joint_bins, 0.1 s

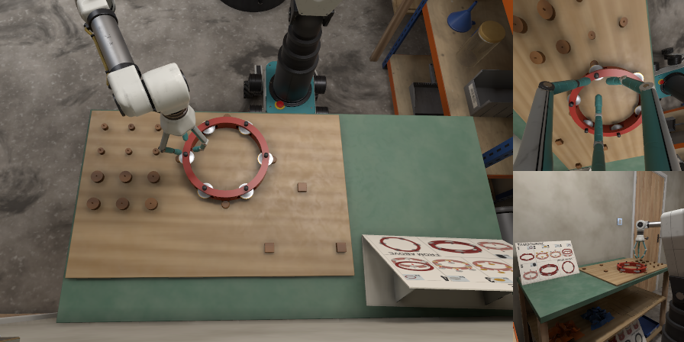R joints 120 71 -113 98 -83 88 74, 510 -379 110, 0 0 -100, -66 75 0, 36, tips 0 -25 200, 21 12 200, -20 12 200. Torso joints 258. Base. Camera 900 -238 1020, -33 5 -94, 0 100 6

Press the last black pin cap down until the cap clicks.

131 125 132 131 131 133 134 103 128 128 128 128 128 128 128 128 128 128 128 128 128
